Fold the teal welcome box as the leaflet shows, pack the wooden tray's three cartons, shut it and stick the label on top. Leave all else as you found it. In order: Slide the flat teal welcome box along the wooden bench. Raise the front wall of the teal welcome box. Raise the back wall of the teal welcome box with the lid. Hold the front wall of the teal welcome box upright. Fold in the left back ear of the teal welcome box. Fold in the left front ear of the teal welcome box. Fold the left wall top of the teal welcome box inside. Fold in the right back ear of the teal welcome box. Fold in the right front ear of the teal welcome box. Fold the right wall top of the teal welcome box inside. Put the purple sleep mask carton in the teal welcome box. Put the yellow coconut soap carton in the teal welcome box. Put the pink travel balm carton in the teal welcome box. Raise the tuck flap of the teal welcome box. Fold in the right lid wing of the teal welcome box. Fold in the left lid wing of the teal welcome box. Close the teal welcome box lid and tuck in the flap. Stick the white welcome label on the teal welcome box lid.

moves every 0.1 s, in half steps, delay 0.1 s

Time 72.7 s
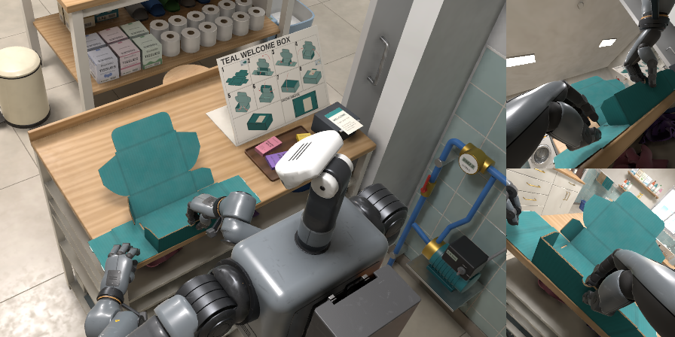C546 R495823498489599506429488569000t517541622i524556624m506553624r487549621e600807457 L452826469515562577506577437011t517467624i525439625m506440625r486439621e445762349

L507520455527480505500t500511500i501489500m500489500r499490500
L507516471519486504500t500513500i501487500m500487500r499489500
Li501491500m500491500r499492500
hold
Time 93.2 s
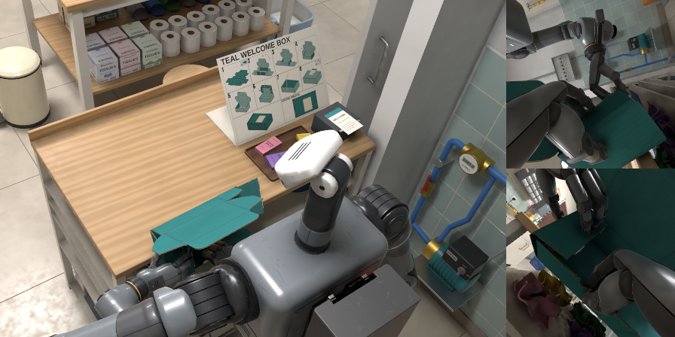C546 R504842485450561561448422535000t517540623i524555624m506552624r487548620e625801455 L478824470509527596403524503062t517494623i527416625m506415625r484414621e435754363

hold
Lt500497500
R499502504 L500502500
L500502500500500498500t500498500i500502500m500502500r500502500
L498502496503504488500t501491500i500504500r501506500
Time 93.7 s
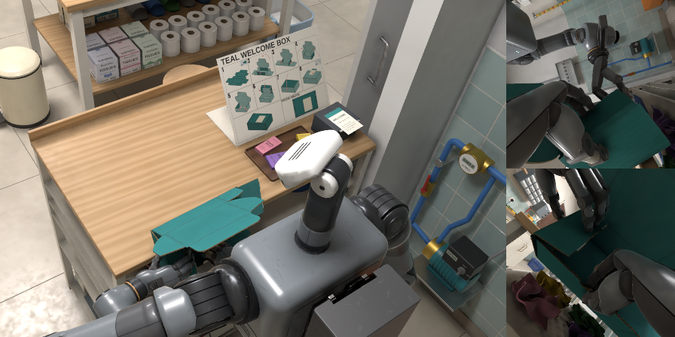C546 R504843485449560562449421534000t517540623i524555624m506552624r487548620e625801456 L479824469513525596403524507064t516495623i527414625m506414625r484414621e435754365

L497500490507510477500
R497500504 L494500487508514471500t501491500i500503500m500502500r500505500
L494502487506514469500t500493500i500503500m500503500r500504500
L495504489506512469500t500494500i500504500m500504500r500504500
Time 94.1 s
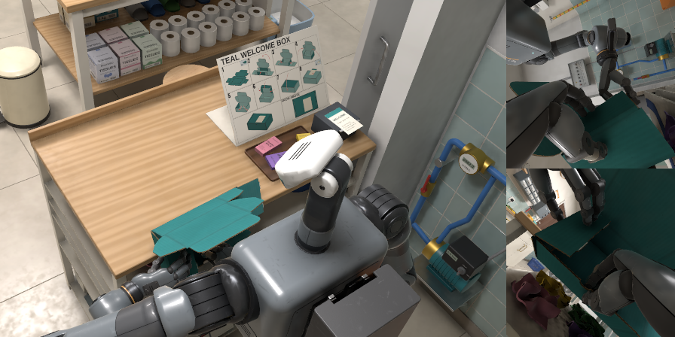C546 R504843485449560562448421534000t517540623i524555624m506552624r487548620e625801456 L478823468522519596408537514055t517489623i527418625m506416625r484420621e435757367

L495504491506512469500t500494500i500504500m500504500
L495504491504512469500t501494500i500504500m500503500r500503500
L495504493504512467500t501494500i500504500m500503500r500503500
L494504497504510467500t501494500i500504500m500504500r500504500
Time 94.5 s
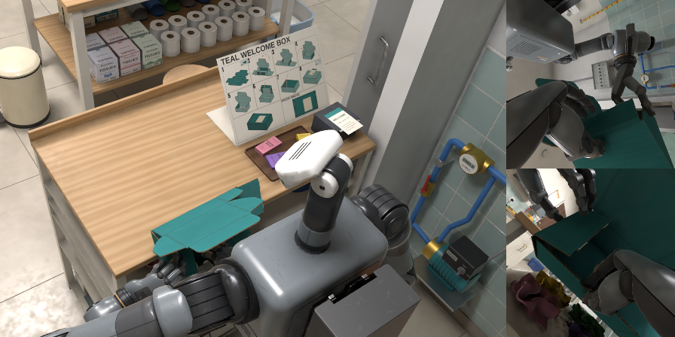C546 R504843485449560562448421534000t517540623i524555624m506552624r487548620e625801456 L477824465534508594421556524046t516484623i526422625m506421625r485424621e437764372

L494504499502510468500t500501500i500499500m500501500r500497500e512534531
L494506499502510468500
L494506501502510468500t501504500i500497500
L492506503502510468500t501503500m500499500
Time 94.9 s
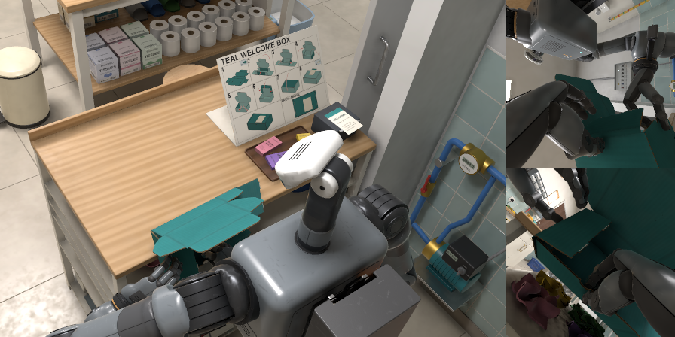C546 R504843485449560562449421534000t517540623i524555624m506552624r487548620e625801456 L476824463542496591439572531043t516483624i526424625m506423625r485424621e439772378

L492506503500510468500t501503500i500498500m500499500r500499500
L491506505498508468500t501502500m500499500r500499500
L491506507498510468500t501502500m500499500r500499500
L489504509498510468500r500499500
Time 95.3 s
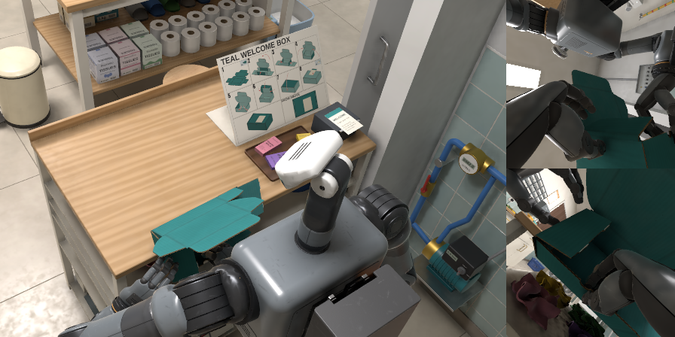C546 R504843485449560562448421534000t517540623i524555624m506552624r487548620e625801456 L475824463546485587460584536048t516486623i526422625m506422625r485422621e444780384

L487504512496510468500t501501500
L484500516492510469500
L480494521490510469500
L477488527490510469500e517514510
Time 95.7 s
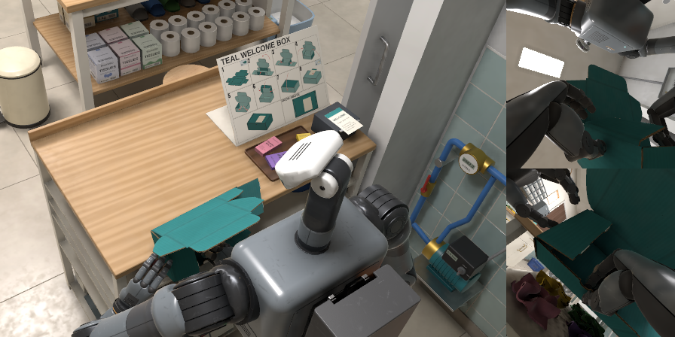C546 R504843485449560562449421534000t517540623i524555624m506552624r487548620e625801456 L472825465549476584484592535048t517486623i526421625m506421625r485421621e449786389

L476484531488510469500e516512500
L478480531482508472500e505506491
L479476529479508474500t500502501i500498500m500497500r500497500e490492483
L485472522476508483500
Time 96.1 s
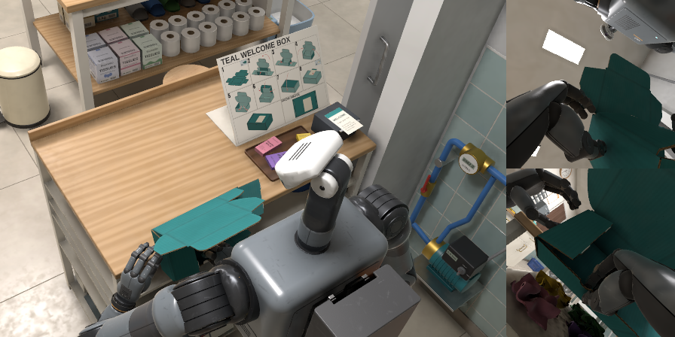C546 R504843485449560562449421534000t517540623i524555624m506552624r487548620e625801456 L467821469549473583507596527049t517487623i526421625m506421625r485421621e452788390

L492470515471506492500t500503500i500497500m500497500
L497468510468506500500t501504500i500496500m500496500r500496500
L501470506468508506500m500497500
L503474506469508510500t501505500i500496500m500496500r500496500
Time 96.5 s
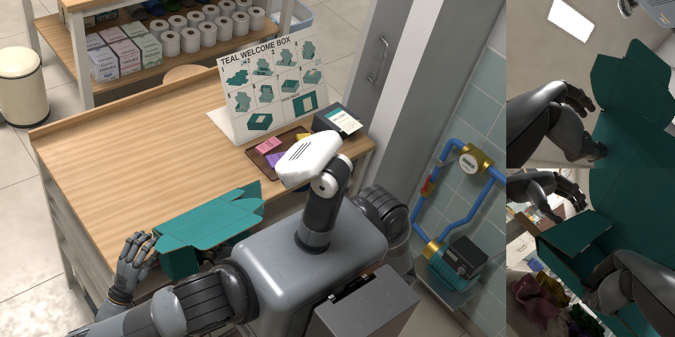C546 R504843485449560562449421534000t517540623i524555624m506552624r487548620e625801456 L465816473552487584515599506056t516491624i527418625m506418625r484418621e444780382

L503480508469508512500i500497500
L505486507469510512500
L505490507471510512500t501499500
L505494507471510512500t501495500i500502500m500501500
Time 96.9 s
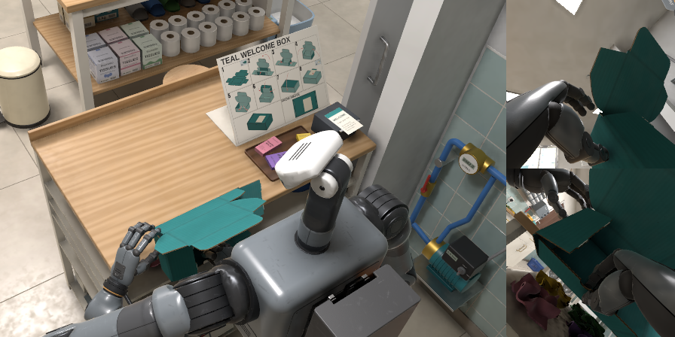C546 R504843485449560562449421534000t517540623i524555624m506552624r487548620e625801456 L466812474557508582508599485065t516495624i527414625m506414625r484414621e437767376

L505496509471510514500t501488500i499507500m500504500r500501500
L505500509471512514500t501478498i499512499m500507499
L505500509473510513500t502473497i499514499m500508499
L503500506485506510500t500505500i501495500m500497500
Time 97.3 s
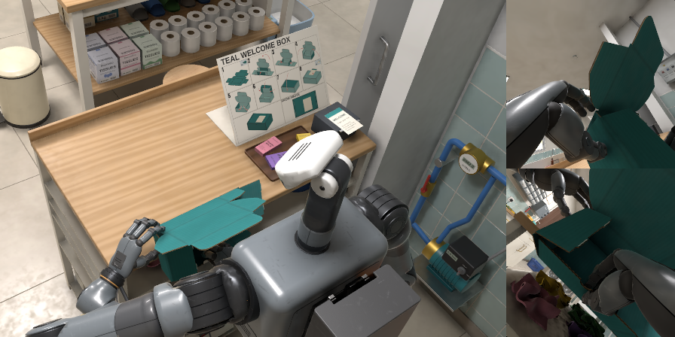C546 R504843485449560562449421534000t517540623i524555624m506552624r487548620e625801456 L467812475561530573497593464056t516490624i527418625m506416625r484414621e433758374

L500500502494502503500t500516501i501489501
Lt500523501e497494506
L500500502500500500500t501515499i500496500m500498500
hold
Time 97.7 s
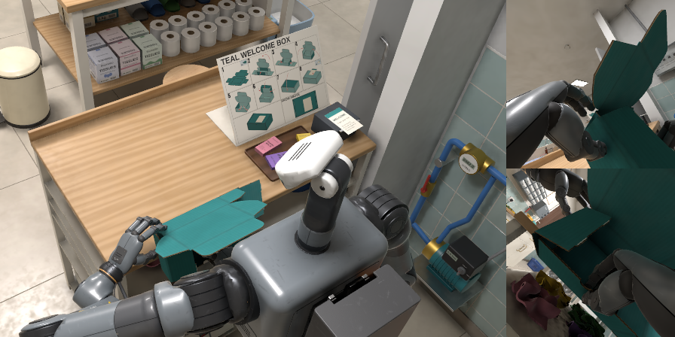C546 R504843485449560562449421534000t517540623i524555624m506552624r487548620e625801456 L468812476562540567491589455060t516491624i527415625m506415624r484415621e432754374

hold
Lt500501500
Lt500498501
Lt500498501i500502500m500502500r500502500
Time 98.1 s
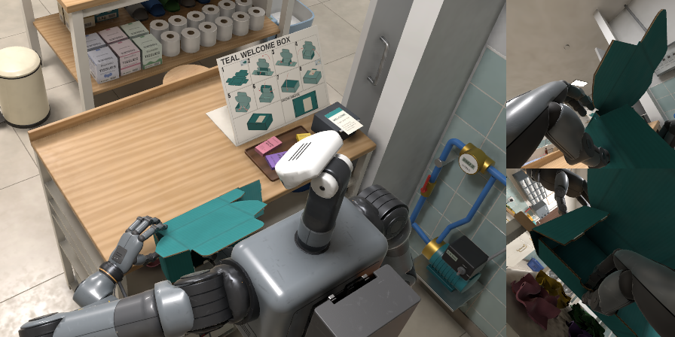C546 R504843485449560562449421534000t517540623i524555624m506552624r487548620e625801456 L468812476562540567491589455067t517499623i527415625m506415624r484415621e432754374

L500504500498502502500t500494501i500504500m500504500r500503500
L500504502497504506500t500492500i500504500m500505500r500505500
L500504502495504509500t500488500i500505500m500505500r500505500
L500504502495504509500t500497500i500502500m500501500r501506500
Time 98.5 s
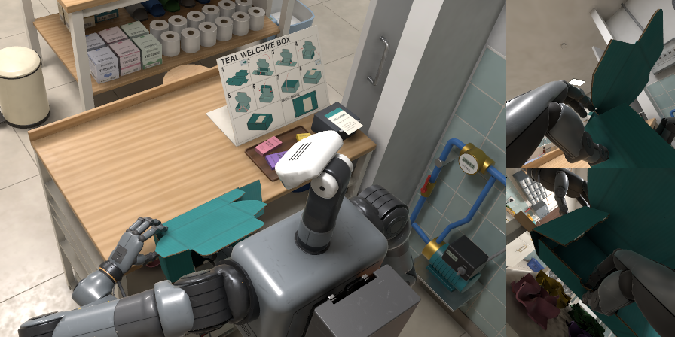C546 R504843485449560562449421534000t517540623i524555624m506552624r487548620e625801456 L468812476562544565487588454058t516494624i527419625m506419624r484419621e432753374

L500504500495504509500t501485499i499510499m500505499r500505500
L500504502495502509500t502471495i499518497m500510498r501506500
L500504502497502506500t504459489i498524494m500513497
L500504500497502506500t503470491i499517495
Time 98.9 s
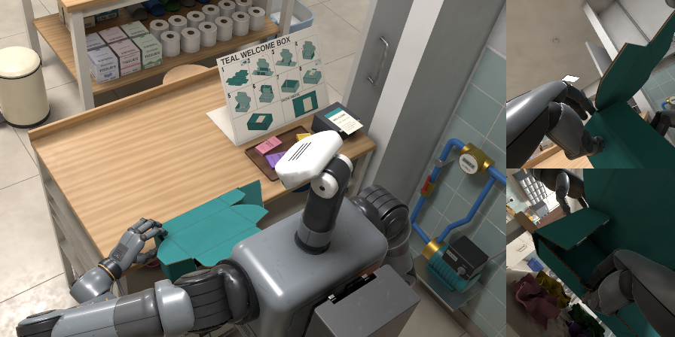C546 R504843485449560562449421534000t517540623i524555624m506552624r487548620e625801456 L468813476560550562481585451029t517474622i526431624m506427623r485425621e431751374

L498504500497502506500t502483494i499515496m500512498r500505500
L500504500497502504500t501497500i499511498m500508500r501510500
L502504502498502502500t500504503i499509500m500505502r501512500
Lr501510500
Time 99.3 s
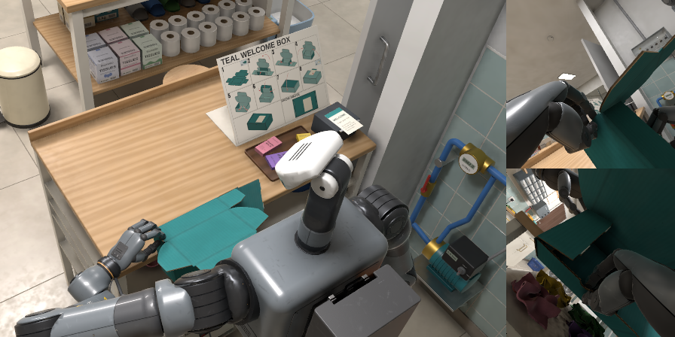C546 R505843485449560562449421534000t517540623i524555624m506552624r487548620e625801456 L468814476559553560477583449003t518458618i525438623m506439621r486433621e431750374

Lt500507503i500503500m500498502r500503500
L502504504502500498500t500510504i500498500m500496501r500497500
L502502504501498496500t499518504i501489501m500489501r499490500
L502500504501498496500t499510503i501494501m500495501r500495500
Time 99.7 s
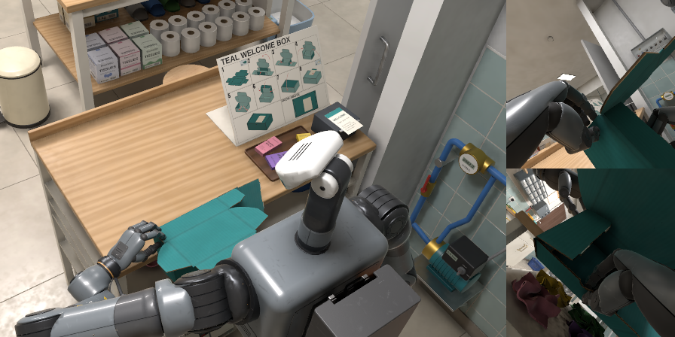C546 R505843485449560562448421534000t517540623i524555624m506552624r487548620e625801456 L468813476560553561477584450012t517466622i525438624m506437624r486437621e431750374

L500498504503498496500t500513502i501490501m500493501r499492500
L498498502503498496500t500506501i500498500m500499500r500498500
L498498502503498496500t501512500i501493500m500493500r499493500
L498496502501498496500t500505500i500501500m500499500r500499500
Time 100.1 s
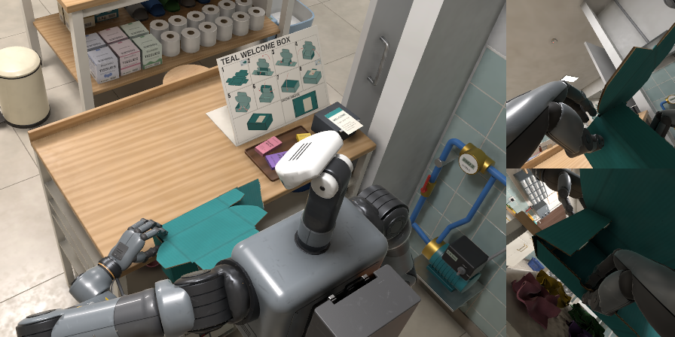C546 R505843485449560562448421534000t517540623i524555624m506552624r487548620e625801456 L468813476560549563481585451033t516479624i526429625m506430625r485429621e431751374

L499496504503498496500t501509499i500495500m500495500r499494500
L499494504505498493500t501504500i500498500m500498500r500498500
L498494502505496491500t501509499i501492500m500492500r499492500
L498494502505496491500t501504500i500497500m500497500r500497500
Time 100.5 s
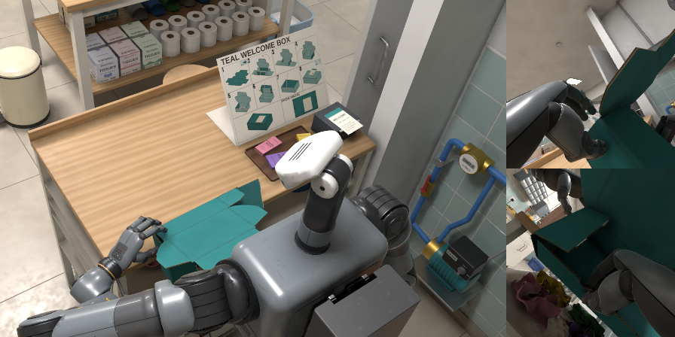C546 R505843485449560562448421534000t517540623i524555624m506552624r487548620e625801456 L468811477561545565485587454046t517487623i526425625m506425625r485425621e432752374

L498496500515494488500t500508499i501493500m500493500r499493500
L495500495524490485500t501505500i500496500m500496500r500496500
L493502493528488484500t501508500i501493500m500493500r499493500
L493504493530490484500
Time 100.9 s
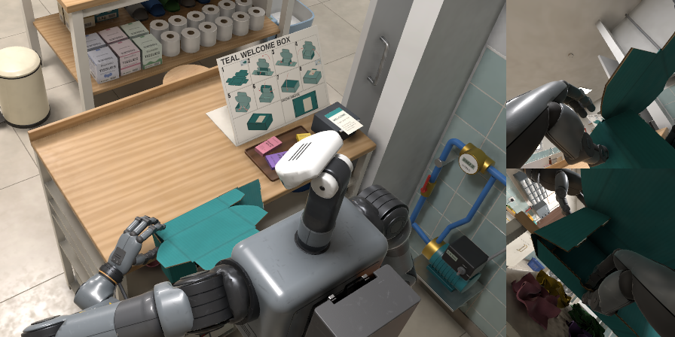C546 R505843485449560562448421534000t517540623i524555624m506552624r487548620e625801456 L467810476561531573495593464061t517495623i527418625m506418625r484418621e433757374

L493506493533490486500t500503500
L495510493533490486500t500498500i500501500m500501500r500501500
L495516495533492486500t500493501
L496522497533492488500t500492501i500504500m500504500r500504500e528558535
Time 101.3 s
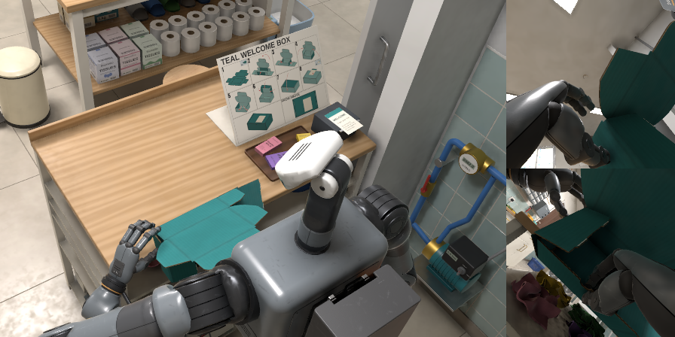C546 R505843485449560562448421534000t517540623i524555624m506552624r487548620e625801456 L465811474557507582506599487067t517498623i527415625m506415625r484414621e437767376

L496528499533492490500i500504500m500504500r500504500
L498530498533492492500t500495500i500505500m500505500r500505500
L503532496534492498500
L509532493533492506500t500497500
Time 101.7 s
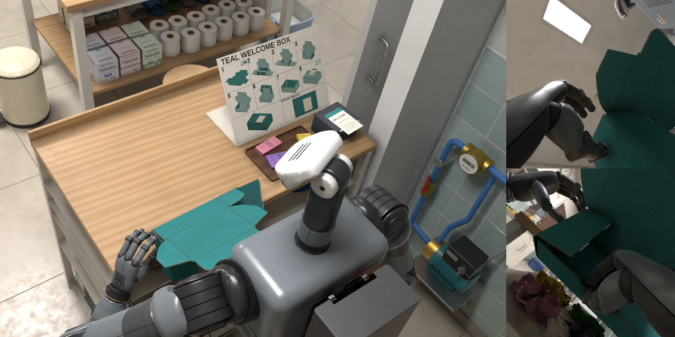C546 R505843485449560562448421534000t517540623i524555624m506552624r487548620e625801456 L464816473552483584512598512053t517489624i527420625m506420625r484419621e444780384

L516530486526492515500i500501500
L522526481521492524500t501491499i500506499m500503499
L525522477518490530500t502483498i499510499m500505499
L525518475514490531500t501500500i500499500m500499500
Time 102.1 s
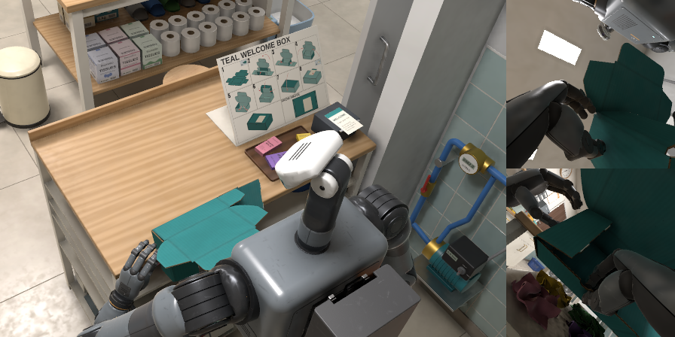C546 R505843485449560562448421534000t517540623i524555624m506552624r487548620e625801456 L468821469550475583497595531043t516483623i526424624m506422624r485421621e451788389

L521512477510490531500t500506501
L518506484508490531500i500495500m500499500r500502500
L515502490506490534500t500508500i500498500m500499500r500501500
L513498494504490534500t501504500i500500501m500501500e475470477
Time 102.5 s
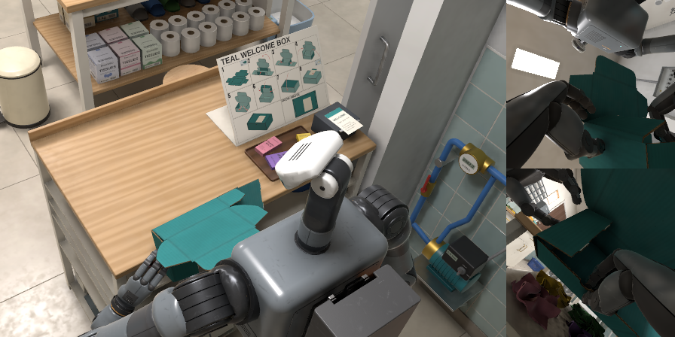C546 R505843485449560562449421534000t517540623i524555624m506552624r487548620e625801456 L472824465549481585473589536046t516485624i526422624m506422624r485421621e449786384

L512496497504490534500i500500501e473466475
L510496499502490534500t501499500i500501500m500501500r500501500e475466473
L508496499500490532500t501493500i500503499m500501500e476464471
L508494501500490532500t501485499i500507499m500503500
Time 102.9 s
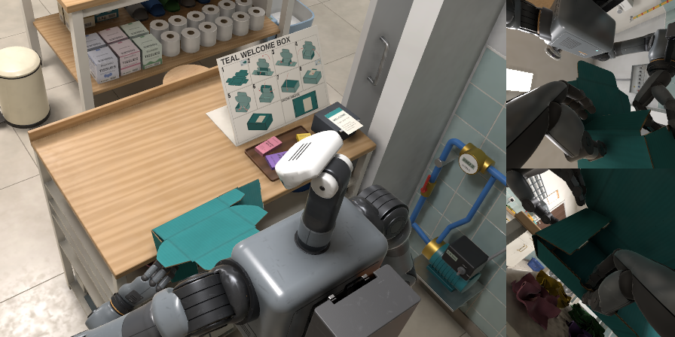C546 R505843485449560562449421534000t517540623i524555624m506552624r487548620e625801456 L475823464545491589448578534049t516488624i526423625m506422624r485422621e444779379

L508496503498490532500t502478497i499510499m500505499
L506496503498490534500t502481497i499509499m500505499
L505496505498490532500t501491498i500503499m500502499
L505494507498490532500t500504500i500497500m500500501r500502500
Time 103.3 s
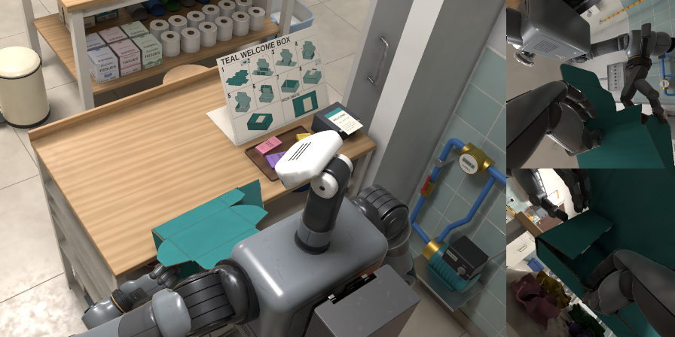C546 R504843485449560562449421534000t517540623i524555624m506552624r487548620e625801456 L476823465539503592428563528023t518469622i525433624m506427624r485422621e440771372

L507494509496488533500t499517502i501488501m500493501r500497500
L506496513496488533500t499512502i501494501m500499501r500503499
L504498514494488531500t499516502i501492501m500494500r500497499
L504498516494488531500t500508501i500499500m500499500r500501500
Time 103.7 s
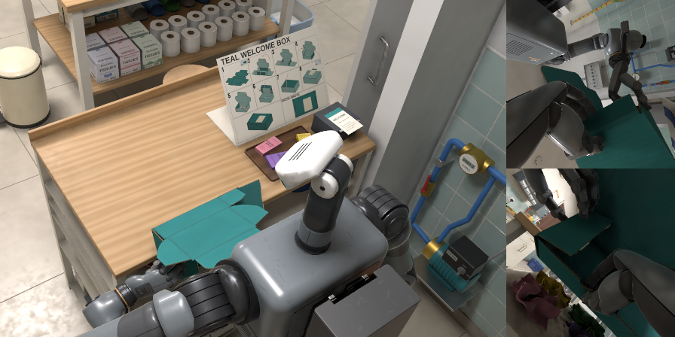C546 R504843485449560562449421534000t517540623i524555624m506552624r487548620e625801456 L477822467530513594414547521040t517480623i526424624m506423625r485422621e438764366

L504498518494486531500t500513500i501493500m500493500r499494500
L504500518494486531500t500513499i501492500m500492500r499492500
L501500510495492521500t500510499m500492500
L499500504t500501500m500494500
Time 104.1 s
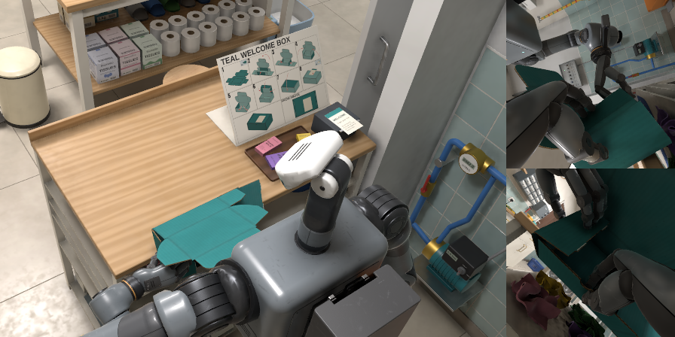C546 R504843485449560562449421534000t517540623i524555624m506552624r487548620e625801456 L478822470515524596403524509063t517496624i527417625m506416625r484417621e437759362

Lt500496500m500496500
Lt500495500m500499500
L500500502500498500500m500502500r500503500
L500498504500486502500t500494500m500505500r500505500
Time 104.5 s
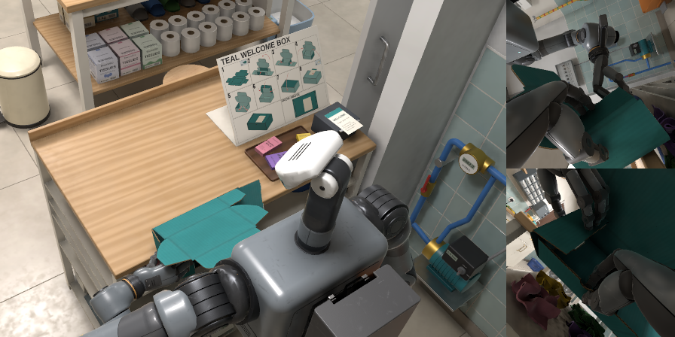C546 R504843485449560562449421534000t517540623i524555624m506552624r487548620e625801456 L477823470514525596403523509065t517494623i527414625m506412625r484414621e437758361

L501496506501474506500t500499500m500505500e514502468
L501494508499468508500m500505500r500505500
L501496508497466508500t500493500i500504500m500501500r500502500
L499500508495466509500
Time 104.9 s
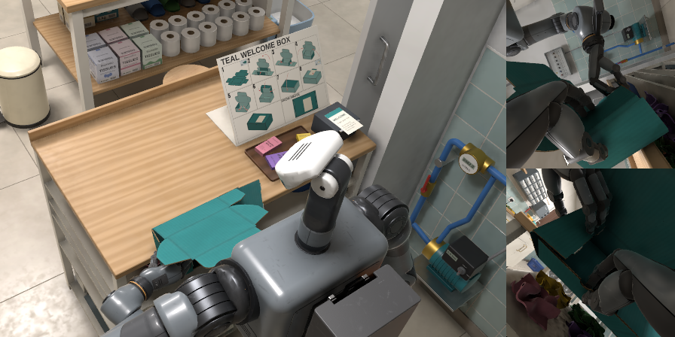C546 R504843485449560562449421534000t517540623i524555624m506552624r487548620e625801456 L477822472495526597402518491060t517492623i527414625m506417625r484420621e440759356

L499500510495466511500
L500500514493468511500t500494500i500504500m500503500r500502500
L496502515493468509500t500495500i500505500r500503500
L490504517495470509500t500495500i500505500r500503500
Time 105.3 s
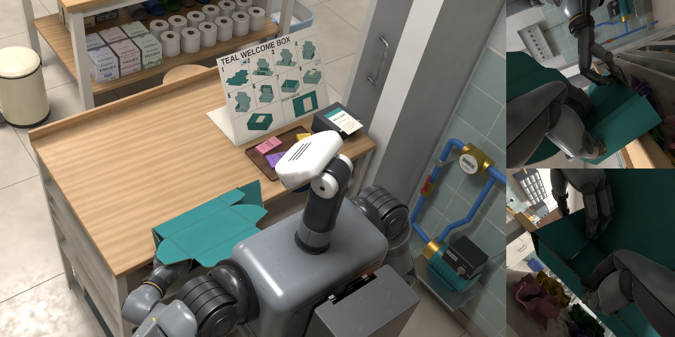C546 R504842485449560562449421534000t517540623i524555624m506552624r487548620e625801456 L477822473471529591406510467051t517486624i527418625m506418625r485421621e453770344

L487506522495472509500t500495500i500505500m500503500r500503500
L483508522495478507500t500496500i500505500m500503500r500503500
Rt505536479m500489494 L481510523497482504500t500497500
L481510523497486504500t500503500i500502500m500502500r500498500
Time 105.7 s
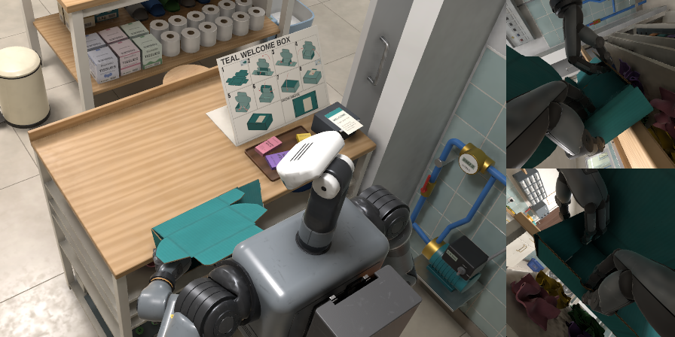C546 R505842485449560562449421534000t517540623i524555624m506552624r487548620e625801456 L474824476454530584413504451043t517481624i526421625m506421625r485425621e477786339

L482508520496488502500t500501500m500502500r500501500
L487508512498496500500t500499500i500502500m500501500r500503500
L492504503502502500500t500493499i500505499m500502499
L492502499502506498500t500493499
